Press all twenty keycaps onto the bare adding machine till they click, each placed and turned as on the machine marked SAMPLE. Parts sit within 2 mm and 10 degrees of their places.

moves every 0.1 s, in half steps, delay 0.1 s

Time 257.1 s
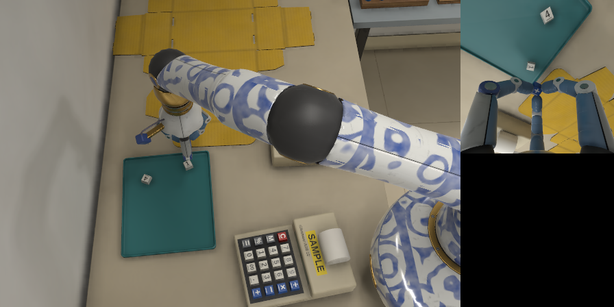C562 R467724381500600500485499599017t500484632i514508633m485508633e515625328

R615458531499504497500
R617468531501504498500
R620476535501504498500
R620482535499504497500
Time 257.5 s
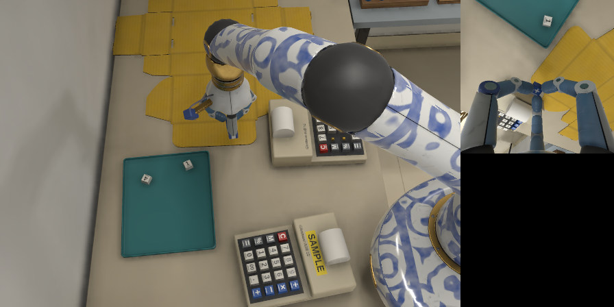C562 R492716388499600501487499599017t500484632i515508633m485508633e524608329

R622490534499506497500
R622496534
R622502534499504497500e533476530
R622508534499504497500
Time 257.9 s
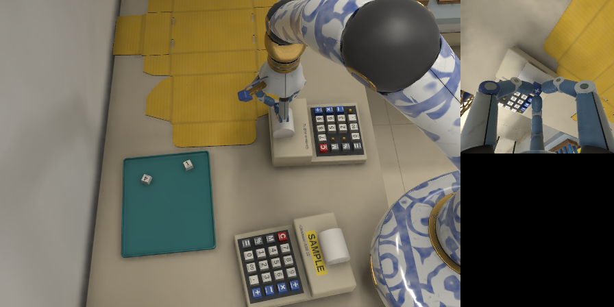C562 R518714395499600500491500600017t500485632i515508633m485508633e534598335

R619516532501504496500
R616526533501504498500
R610538531501504498500
R599548527501504498500
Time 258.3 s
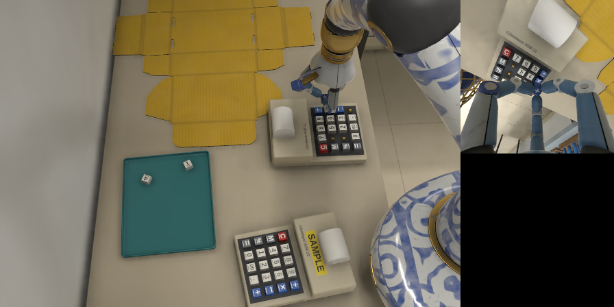C562 R544718402500600500494500600017t500485632i515508633m485508633e542595345

R574554521501504498500
R547556512
R524546505500502500500
R510530502500502500500
